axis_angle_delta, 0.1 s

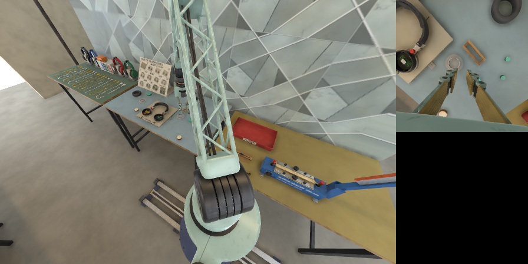R 565 -537 79, 2 1 -100, -77 -64 -2, 31. Base. Camera 20 143 792, 34 -57 -75, -86 -52 0

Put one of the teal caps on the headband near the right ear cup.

position: -5.3 -3.9 -0.3; rotation: -0.01 0.07 -1.00 15.5
base: 0.0 0.0 0.0
